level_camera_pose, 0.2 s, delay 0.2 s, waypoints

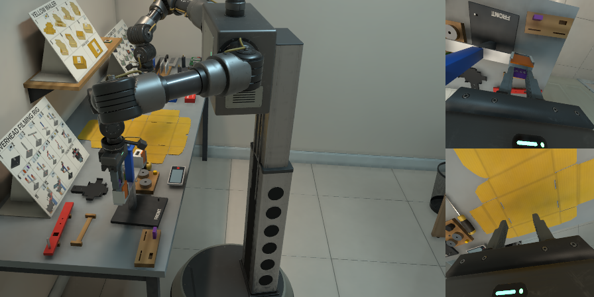R -303 814 1813, 0 100 0, 20 0 98, 53. L -301 807 1159, 1 100 0, -12 0 -99, 25. Base. Camera 1002, 2 50 86, 100 -4 0
R424704703500600500520500598053 L425702540501600500488500401025 B500500500

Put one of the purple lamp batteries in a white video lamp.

R424704703500600500519500598053 L425703540500600500488500401000 B501500500
